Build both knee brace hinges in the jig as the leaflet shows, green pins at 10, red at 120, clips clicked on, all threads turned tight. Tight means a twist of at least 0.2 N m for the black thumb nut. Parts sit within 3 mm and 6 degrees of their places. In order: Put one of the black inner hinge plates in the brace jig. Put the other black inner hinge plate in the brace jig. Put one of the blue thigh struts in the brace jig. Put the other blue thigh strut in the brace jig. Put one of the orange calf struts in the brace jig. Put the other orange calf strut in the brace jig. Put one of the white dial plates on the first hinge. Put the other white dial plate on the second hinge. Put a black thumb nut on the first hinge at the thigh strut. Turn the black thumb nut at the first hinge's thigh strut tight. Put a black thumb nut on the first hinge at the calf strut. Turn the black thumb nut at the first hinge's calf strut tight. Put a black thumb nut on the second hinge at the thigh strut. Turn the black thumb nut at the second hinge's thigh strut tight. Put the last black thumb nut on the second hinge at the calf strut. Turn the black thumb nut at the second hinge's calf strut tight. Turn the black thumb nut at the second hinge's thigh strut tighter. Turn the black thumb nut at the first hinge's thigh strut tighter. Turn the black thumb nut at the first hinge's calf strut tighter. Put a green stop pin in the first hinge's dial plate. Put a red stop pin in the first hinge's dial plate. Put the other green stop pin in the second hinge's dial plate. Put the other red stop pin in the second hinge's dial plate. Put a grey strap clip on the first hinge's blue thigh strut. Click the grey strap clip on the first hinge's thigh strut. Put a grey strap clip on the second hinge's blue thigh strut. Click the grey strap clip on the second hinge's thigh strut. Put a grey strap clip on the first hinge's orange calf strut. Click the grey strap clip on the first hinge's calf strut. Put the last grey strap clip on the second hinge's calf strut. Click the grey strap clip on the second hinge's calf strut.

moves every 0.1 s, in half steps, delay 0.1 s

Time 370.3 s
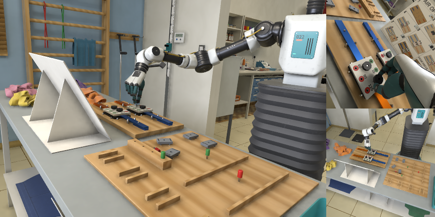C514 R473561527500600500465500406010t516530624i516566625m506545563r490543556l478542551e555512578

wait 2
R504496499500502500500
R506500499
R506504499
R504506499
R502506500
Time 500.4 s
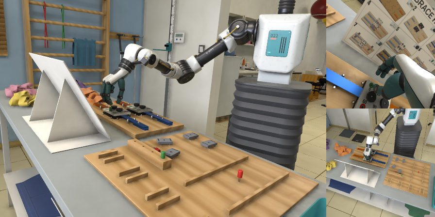C514 R453556491500600500422500437022t515528624i524565625m506566625r490540566l479540559e529526560

hold
B501505507
B501515519
B502527534
B502539548
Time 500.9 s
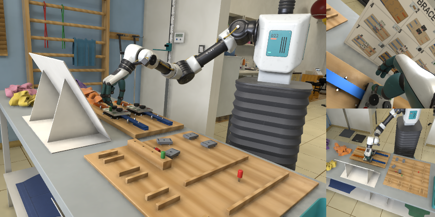C514 R456556486501600500424500435022t515528624i524565625m506566625r490540566l479540559e530526556

B503548560
B503555569
B502559575
B502561577
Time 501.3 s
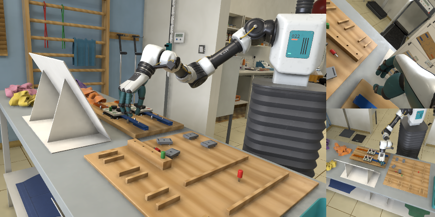C514 R487556441501600500437500422022t515528624i524565625m506566625r490540566l479540559e549526520

B502558574
B502555571
B502548562
B502541552
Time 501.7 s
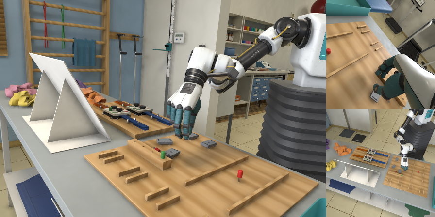C514 R525555404500600500453501412022t515528624i524565625m506566625r490540566l479540559e567526498

B502531539
B501519524
hold
hold
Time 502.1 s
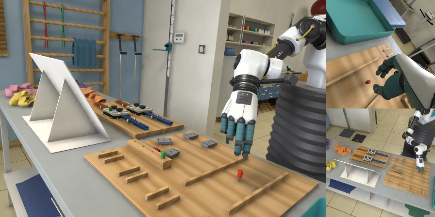C514 R553555385500600501464500407022t515528624i524565625m506566625r490540566l479540559e583526483

hold
hold
hold
hold
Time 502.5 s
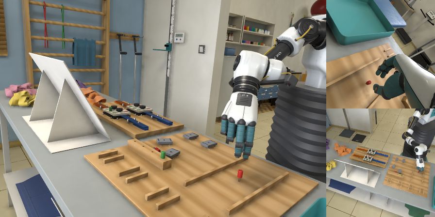C514 R552556385501600500464501407022t515528624i524565625m506566625r490540566l479540559e584526482

hold
hold
hold
hold
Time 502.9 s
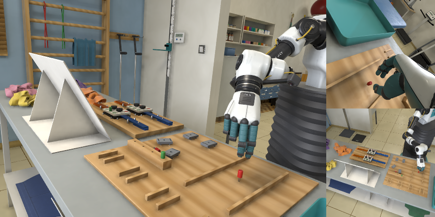C514 R553556384500600500464500407022t515528624i524565625m506566625r490540566l479540559e584526482

hold
R502512502
R503528504
R503540504
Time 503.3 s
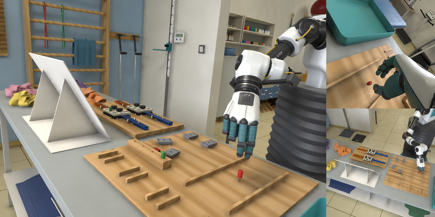C514 R553556384500600500464500407022t515528624i524565625m506566625r490540566l479540559e584526482

R502538502
R502536502
R502532502
R502526502
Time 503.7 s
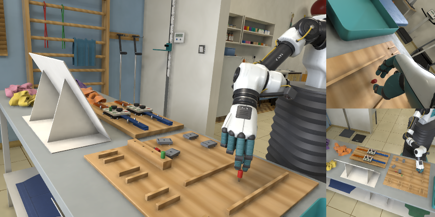C514 R553566385501600500464501407022t515528624i524565625m506566625r490540566l479540559e587530483

R502518502
R502508502
hold
hold
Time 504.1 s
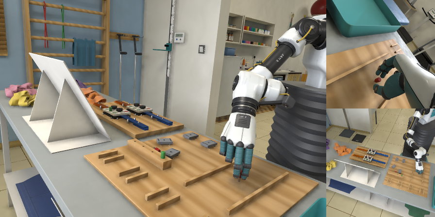C514 R553569385500600500464501407022t515528624i524565625m506566625r490540566l479540559e588531483

Rt500505500i500496500m500495500
hold
Ri500495500m500495500
Rt500504500i500495500m500495500
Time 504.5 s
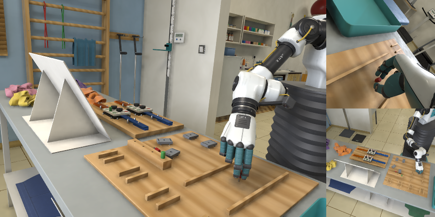C514 R553569385500600500464500407014t515532624i524561625m506561625r490540566l479540559e588531483

Rt500504500i500495500m500495500
Rt500504500i500495500m500495500
Rt500504500i500495500m500495500
Rt500499500m500499500
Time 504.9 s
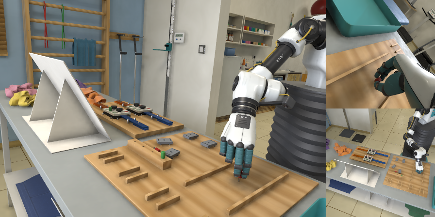C514 R553569385500600500464500407006t515535625i524556626m506556626r490540566l479540559e588531483

Rt500505498i499499499m500498498
Rt501510497i499498499m500497498r500500497l500500498
Rt501513496i499497498m499495498
Ri499495498r500500497l501500497
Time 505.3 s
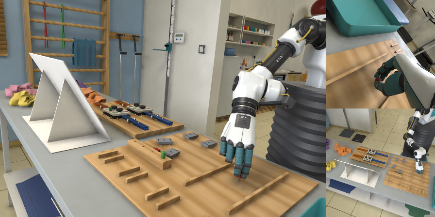C514 R553569385500600500464500407004t515537624i524555626m507556625r490540564l479540558e588531483

Ri498494498m499494497r500500497
R503490504i498493498m500494497l501501498
R503480504r500500497l500500498
R500454502
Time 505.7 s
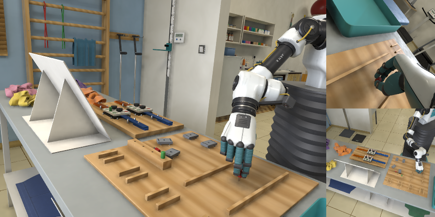C514 R553568385500600500464500407002t515538624i524555626m506555625r490540561l479540555e588531483

R500430502m500495498r500501497l500500498
R500412500
R502418502500498500500
R502444502t500510497r500501498l500501498
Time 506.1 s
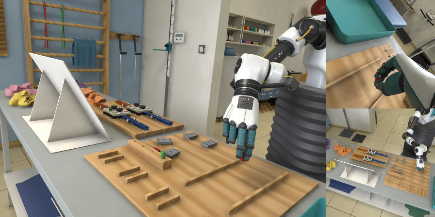C514 R553554385500600500464500407003t515537624i524555626m506555625r490541558l479540553e583526482

hold
hold
Rr499501499l500501499
hold
B501500497
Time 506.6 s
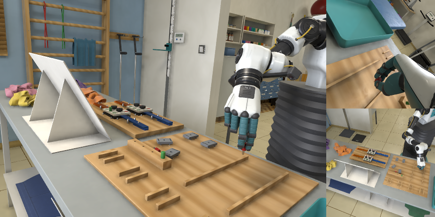C514 R553551385500600500465500406003t515537624i524555626m506555625r490542556l478542551e582524482

B504498489
R502496502 B508495476
B512492463
B516489451
